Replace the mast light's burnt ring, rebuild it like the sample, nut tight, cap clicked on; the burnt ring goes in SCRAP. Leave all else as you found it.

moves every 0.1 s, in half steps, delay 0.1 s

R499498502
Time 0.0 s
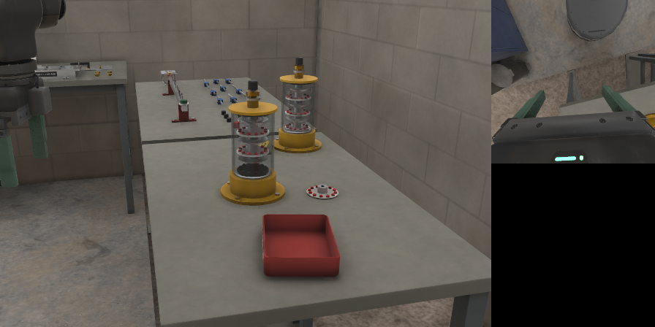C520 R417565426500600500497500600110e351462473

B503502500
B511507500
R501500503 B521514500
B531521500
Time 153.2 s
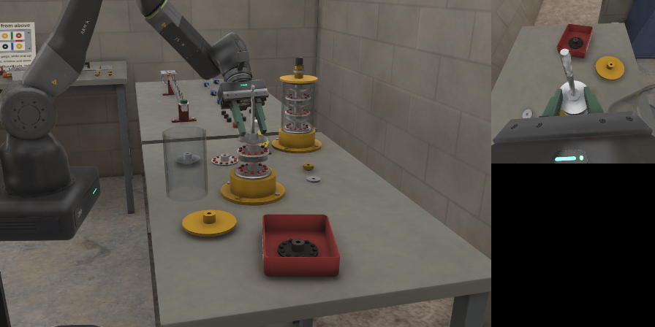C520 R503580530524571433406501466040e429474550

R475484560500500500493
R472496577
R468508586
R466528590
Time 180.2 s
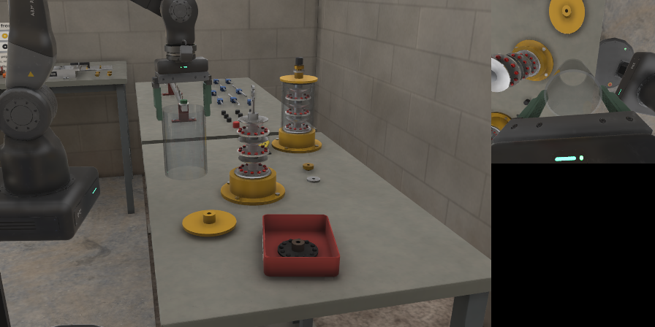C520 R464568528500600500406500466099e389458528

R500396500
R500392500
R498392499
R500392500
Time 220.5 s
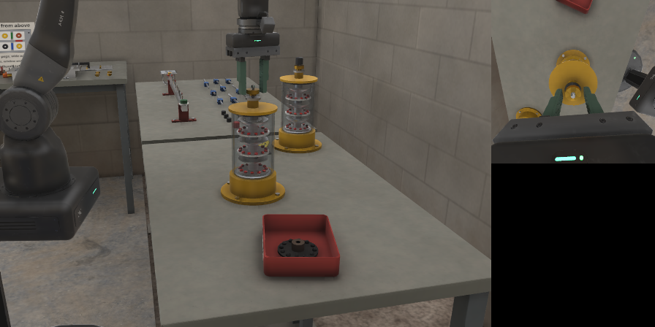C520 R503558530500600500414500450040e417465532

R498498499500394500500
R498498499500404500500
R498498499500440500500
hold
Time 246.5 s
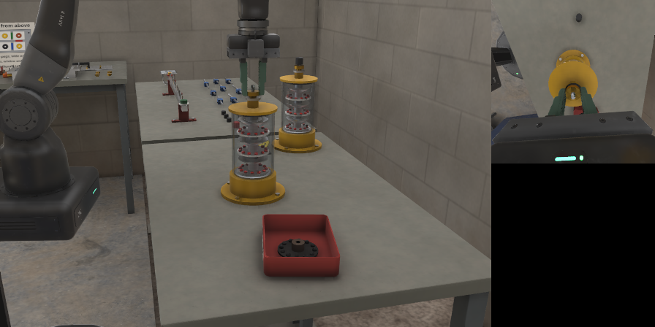C520 R503558530500600500599500515027e417465532

hold
R497498501500498500519
hold
hold
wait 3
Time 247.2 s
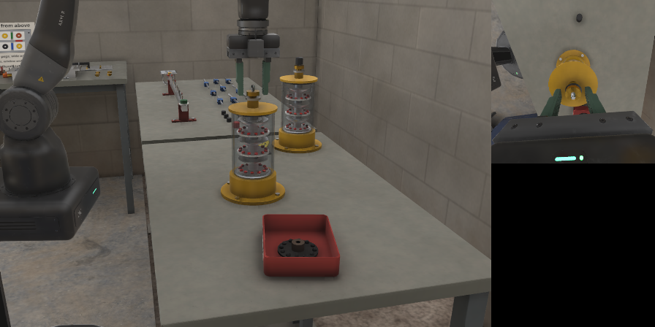C520 R503558530500600500599500516046e417465532

hold
R498484499
R498462499
R498452503
R496458509500500500496
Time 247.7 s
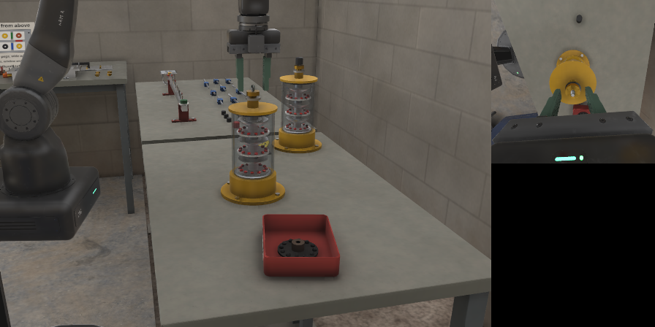C520 R503555530500600500599500516046e416465531

R500482526
R500508548
R500534567500502500500
R502552578501504498500
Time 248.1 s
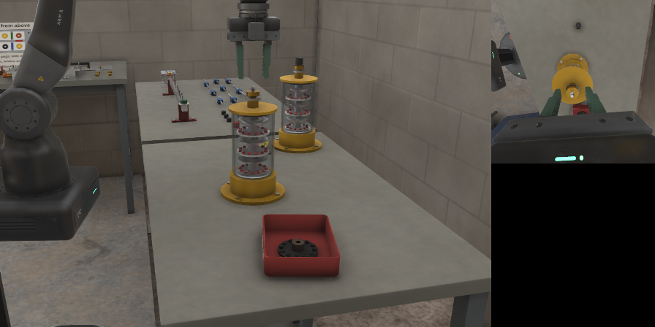C520 R503550534500600500599500516046e415464533

R503560580501504498500
R500564581500504500500
R501564579
R502568578501502498500
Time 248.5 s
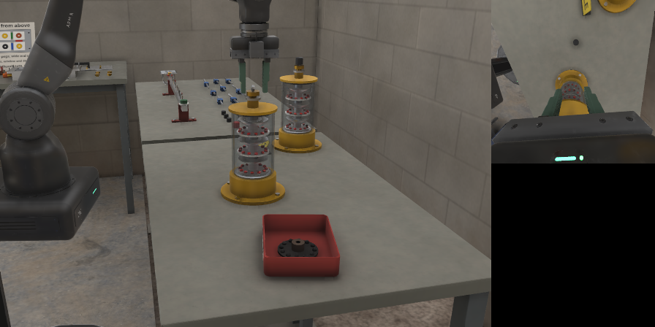C520 R504563553500600500599500513042e420467540

R501570575501504498500
R502572570
R501578560500504500500
R500582548
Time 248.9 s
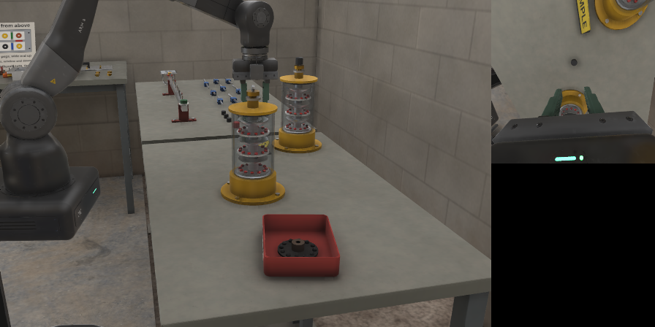C520 R505579570500600500599500511042e427473550

R499586528503504499500
R498590511
R498578499501502498500
R498558499
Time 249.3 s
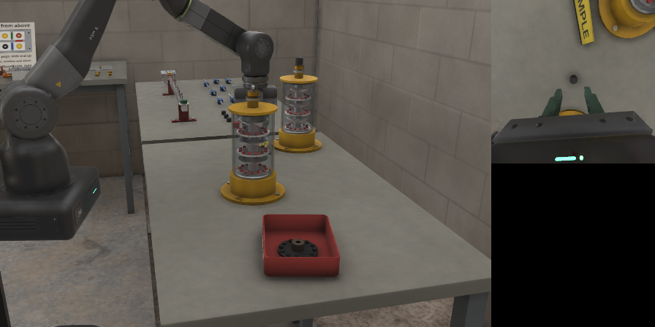C520 R505599577500600500600500508042e436481558

R498532499
hold
hold
R499498497
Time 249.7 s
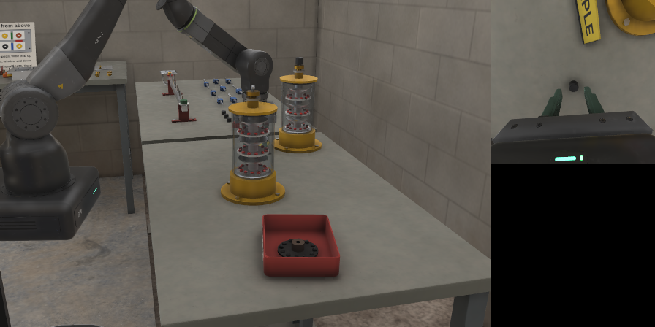C520 R505608577501600500600499508042e440485560

hold
hold
R499498497
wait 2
R498514499
R499530497499502502500
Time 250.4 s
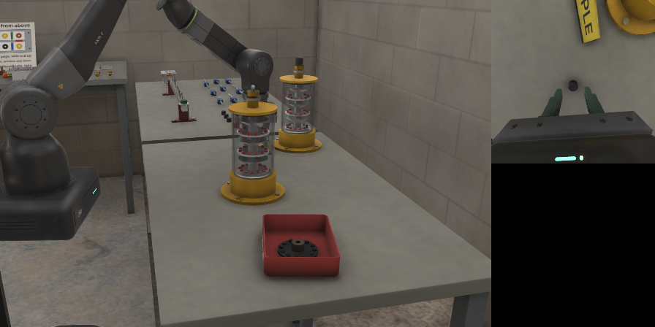C520 R505608577501600500600499508042e440485560

R499532497
R498526499
R497522498
R498520499
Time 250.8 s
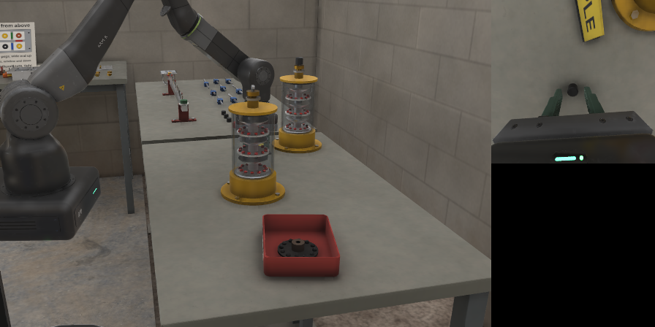C520 R505614577500600500600500507042e443489562

R498512499
hold
hold
R499498497501500498469
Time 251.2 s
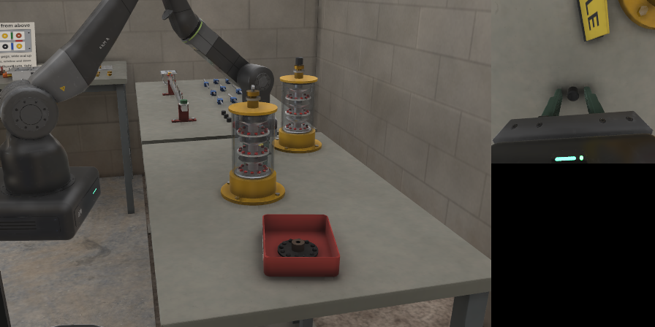C520 R505617577500600500600500507042e445490562

hold
R498498499500500500500
hold
R498498499
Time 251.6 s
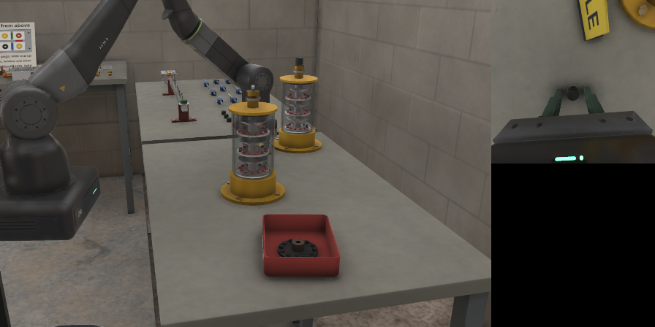C520 R505617577500600500600500507041e444490562

hold
hold
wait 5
R497474498
R496448499
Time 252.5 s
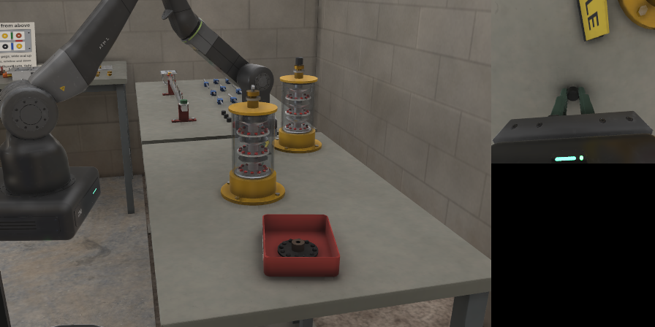C520 R505617577500600500600500507020e444490562

R497428498500496500500
R498420499500492500500
R498410499500488500500
R498400499500484500500
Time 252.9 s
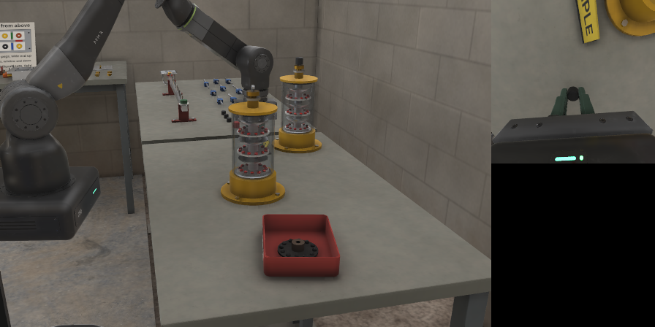C520 R505606577500600500600500509020e438483559

R499394494500480500500
R498392489500480500500
R497396472500478500500
R497404453499476502500
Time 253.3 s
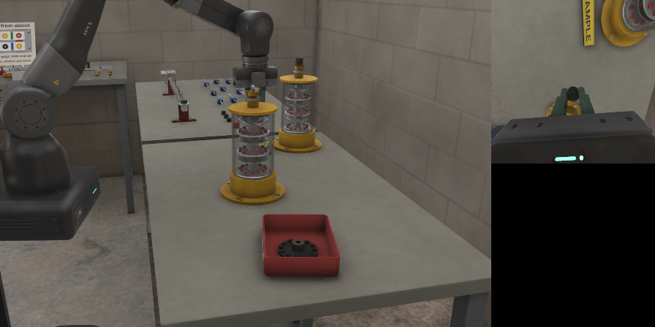C520 R505583577501600500598499522020e428475553

R498414434499476502500
R496426421500476500500
R493436412500476500500
R492442406500478500500
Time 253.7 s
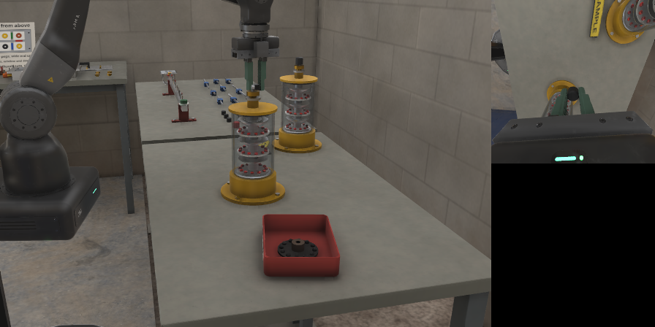C520 R505561563500600500591500541020e421468544

R494450403500480500500
R495458401500480500500
R494470410499482502500
R494484425497484501500
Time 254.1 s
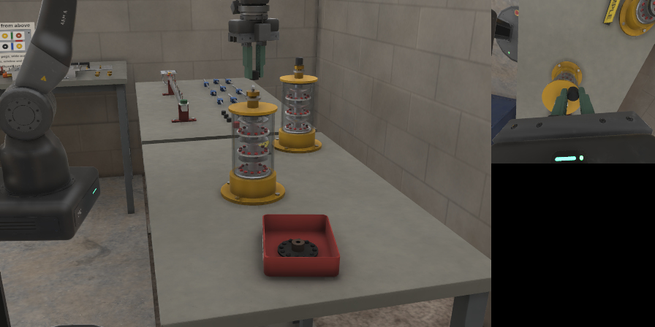C520 R504551545500600501584499554020e415465535

R497504450498490499500
R496518473500496500500
R497514491500498500500
hold
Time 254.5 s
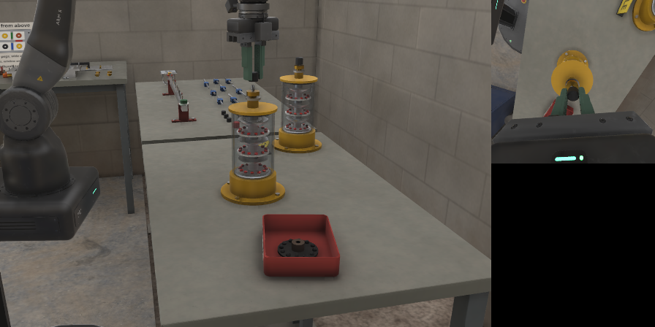C520 R503550530500600500578500562020e415464531

hold
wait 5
R497500501
hold
R497504501
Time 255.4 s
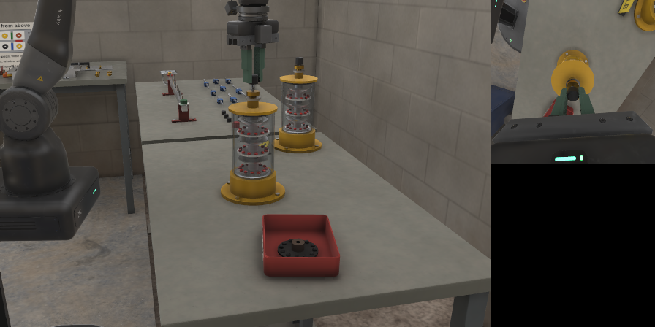C520 R503551530500600500578500563020e415464531

R497508501
R497510501
R497508501
hold
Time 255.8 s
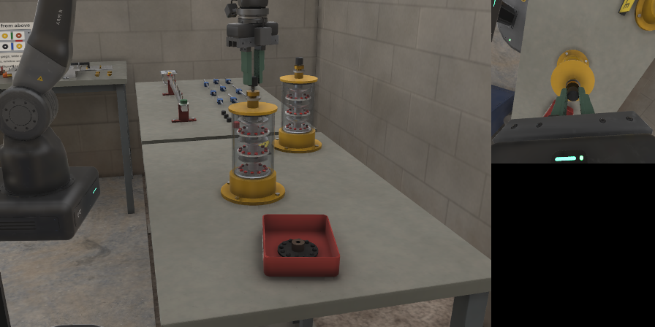C520 R503553530500600500578500563020e415464531

hold
hold
R497506501
R497512501
R499516502
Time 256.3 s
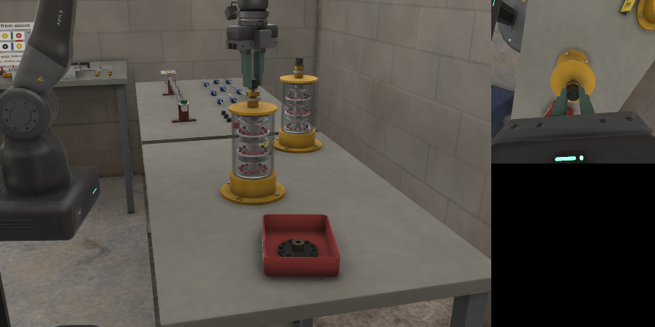C520 R503554530500600500578500563020e415464531

R499522502
R499524502
hold
hold
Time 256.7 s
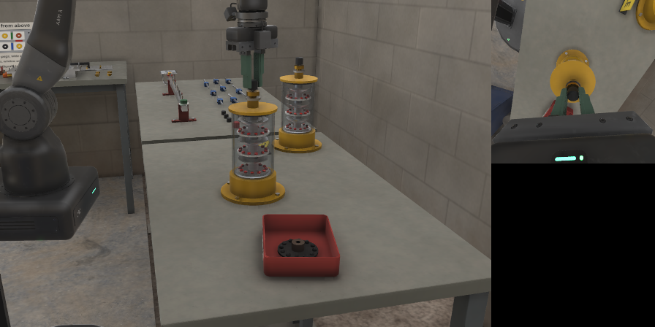C520 R503554530501600500578499563020e416464531

hold
R499514502
R499506502
R499500502
R499496502
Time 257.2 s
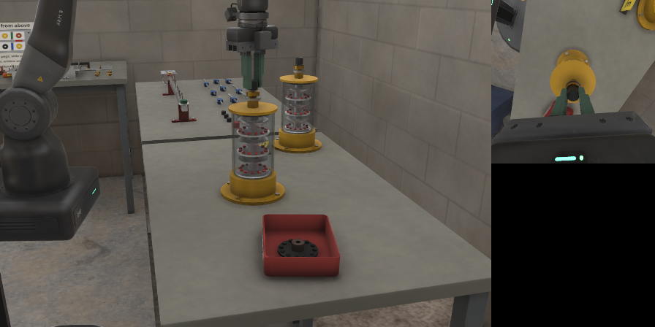C520 R503554530500600500578500563020e416465531

R499494502
hold
hold
R497498501
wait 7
R497498501500500500521
hold
hold
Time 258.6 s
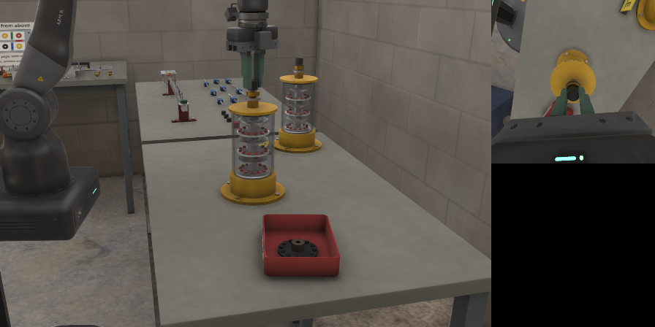C520 R503554530500600500578499562020e415464531

hold
hold
hold
R498494499
R498472499
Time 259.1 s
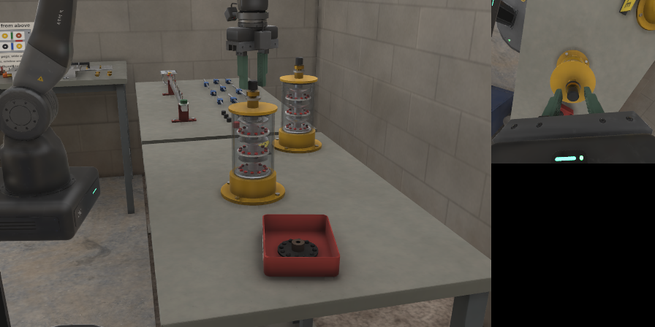C520 R503554530500600500578500562041e415464531

R496452502500500500540
R483446508500500500540
R466450516500500500540
R443454530500500500540
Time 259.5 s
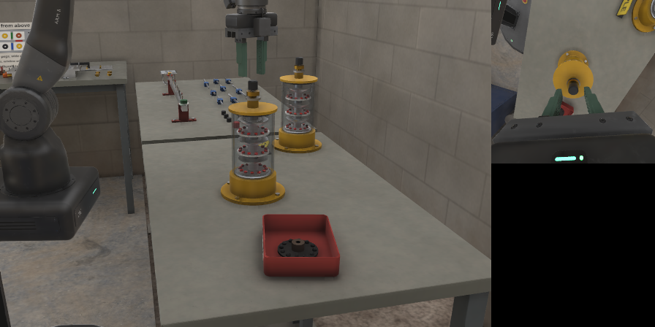C520 R502546531500600500578500562042e412463531

R424460539500500500540
R413466542500500500528
R417472539
R433478533
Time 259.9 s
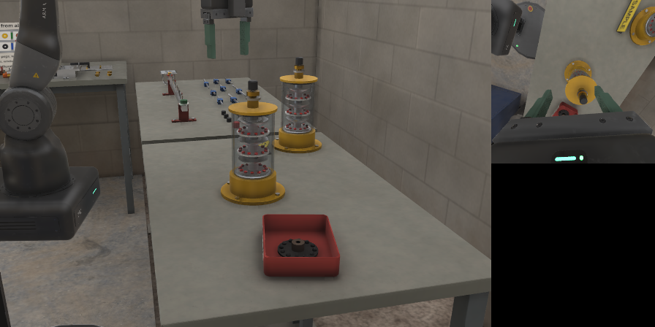C520 R487537539501600500578499562087e396459530

R454484523
R477492509
R493498503
hold
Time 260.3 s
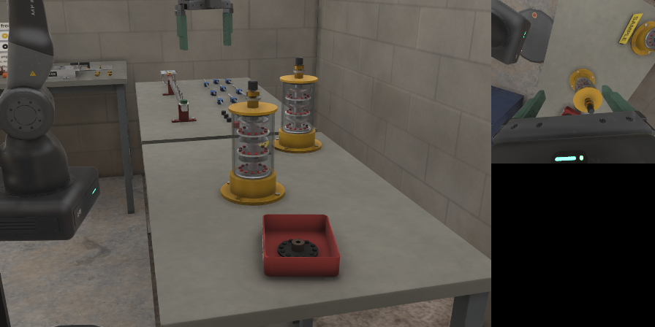C520 R476534544501600500578499562109e386457528

hold
hold
hold
R501500498
hold
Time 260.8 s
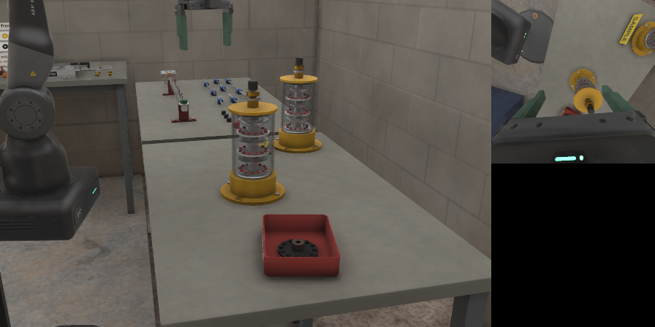C520 R476534544500600500578500562109e386457529

hold
hold
hold
hold
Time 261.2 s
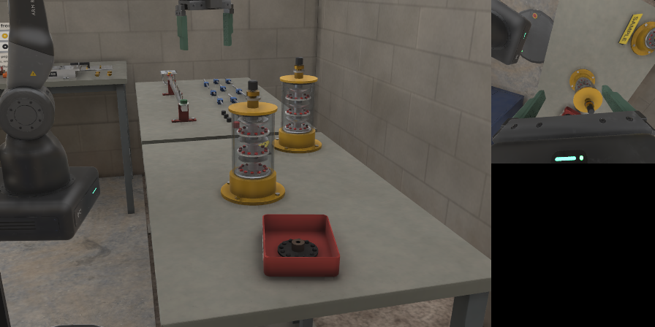C520 R476534544500600500578500562109e387457529

hold
hold
hold
hold
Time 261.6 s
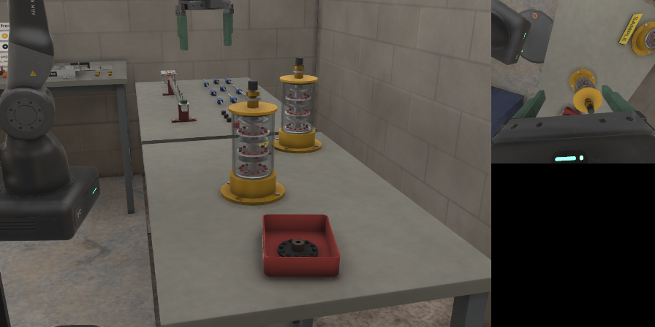C520 R476534544500600500578500562109e387457529

done
